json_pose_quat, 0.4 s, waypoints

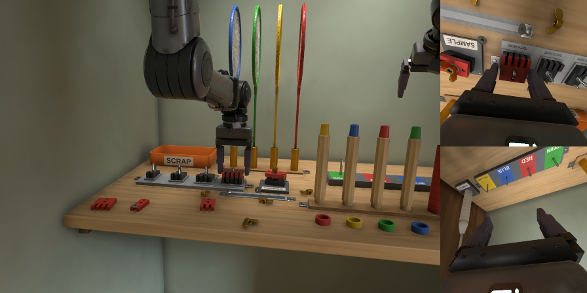R 460 -256 268, 57 -8 -82, 16 99 2, 94. L 443 208 47, 0 0 -100, 0 100 0, 64. Base. Camera -450 80 318, 96 18 -22, 19 -98 1
{"right": {"position": [0.460, -0.256, 0.268], "rotation": [0.301, 0.079, 0.950, -0.016], "gripper": 0.094}, "left": {"position": [0.443, 0.208, 0.047], "rotation": [0.002, 0.000, 1.000, 0.002], "gripper": 0.064}, "base": [0.000, 0.000, 0.000]}

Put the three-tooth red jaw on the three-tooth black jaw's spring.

{"left": {"position": [0.422, 0.213, 0.070], "rotation": [0.003, -0.009, 1.000, 0.002], "gripper": 0.048}}
